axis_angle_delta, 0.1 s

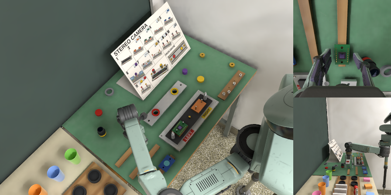R 690 48 850, 0 0 -100, 96 -28 0, 64. Base. Camera 323 447 2007, 30 -45 -84, -91 -40 -11

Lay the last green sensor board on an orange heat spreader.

position: 0.0 0.0 0.0; gripper: 3.5
base: 0.0 0.0 0.0
